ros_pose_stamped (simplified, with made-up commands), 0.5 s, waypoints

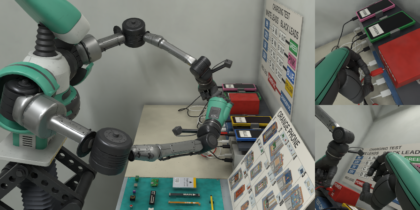R 615 95 210, 31 90 -30, 13 27 95, 7, tips 17 31 106, 18 63 107, 6 43 74, -10 40 66, -21 39 60. L 625 305 130, 33 -8 -94, 0 -100 9, 0, tips 17 -38 107, 19 -53 109, 6 -45 63, -10 -43 56, -22 -42 51. Base. Camera 503 -1185 714, -8 93 -36, 100 8 -2
right_pose: {position: {x: 0.6150, y: 0.0948, z: 0.2101}, orientation: {x: 0.148, y: 0.793, z: 0.584, w: 0.086}}
right_gripper: {position: 0.0065}
right_thumb: {thumb_x: 0.0175, thumb_y: 0.0314, thumb_z: 0.1064}
right_index: {index_x: 0.0178, index_y: 0.0627, index_z: 0.1074}
right_middle: {middle_x: 0.0063, middle_y: 0.0433, middle_z: 0.0743}
right_ring: {ring_x: -0.0096, ring_y: 0.0402, ring_z: 0.0664}
right_little: {little_x: -0.0208, little_y: 0.0391, little_z: 0.0597}
left_pose: {position: {x: 0.6246, y: 0.3049, z: 0.1302}, orientation: {x: 0.985, y: 0.010, z: 0.166, w: 0.042}}
left_gripper: {position: 0.0000}
left_thumb: {thumb_x: 0.0173, thumb_y: -0.0380, thumb_z: 0.1067}
left_index: {index_x: 0.0189, index_y: -0.0526, index_z: 0.1088}
left_middle: {middle_x: 0.0064, middle_y: -0.0450, middle_z: 0.0628}
left_ring: {ring_x: -0.0100, ring_y: -0.0432, ring_z: 0.0556}
left_little: {little_x: -0.0219, little_y: -0.0419, little_z: 0.0511}
base: {forward: 0.0000, left: 0.0000, turn_left: 0.000}

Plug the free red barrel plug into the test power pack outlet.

right_index: {index_x: 0.0174, index_y: 0.0621, index_z: 0.1076}
right_middle: {middle_x: 0.0062, middle_y: 0.0434, middle_z: 0.0749}
right_ring: {ring_x: -0.0097, ring_y: 0.0395, ring_z: 0.0660}
right_little: {little_x: -0.0206, little_y: 0.0391, little_z: 0.0597}
left_pose: {position: {x: 0.6316, y: 0.3049, z: 0.1315}, orientation: {x: 0.985, y: 0.010, z: 0.166, w: 0.042}}
left_thumb: {thumb_x: 0.0205, thumb_y: -0.0588, thumb_z: 0.0924}
left_index: {index_x: 0.0239, index_y: -0.0327, index_z: 0.0926}
left_middle: {middle_x: 0.0064, middle_y: -0.0443, middle_z: 0.0625}
left_ring: {ring_x: -0.0101, ring_y: -0.0434, ring_z: 0.0554}
left_little: {little_x: -0.0215, little_y: -0.0419, little_z: 0.0511}
base: {forward: 0.0001, left: 0.0000, turn_left: 0.000}
